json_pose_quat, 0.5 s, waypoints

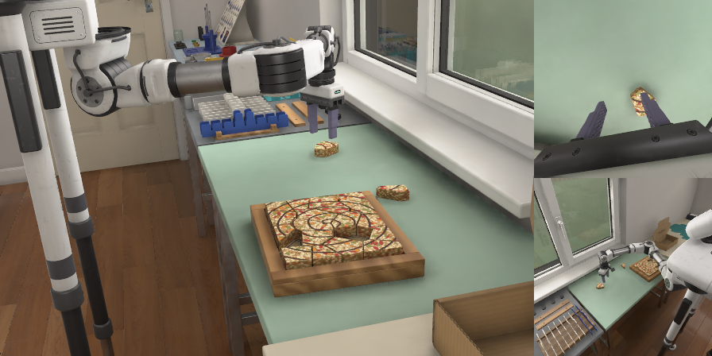R 733 158 80, 0 -1 -100, -43 90 0, 60. Base. Camera 320 -1262 542, 17 92 -37, 98 -21 -7
{"arm": {"position": [0.733, 0.158, 0.080], "rotation": [0.003, 0.219, -0.976, 0.003], "gripper": 0.060}, "base": [0.000, 0.000, 0.000]}

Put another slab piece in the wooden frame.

{"arm": {"position": [0.756, 0.217, 0.056], "rotation": [0.001, 0.247, -0.969, 0.002]}, "base": [-0.001, 0.000, 0.000]}
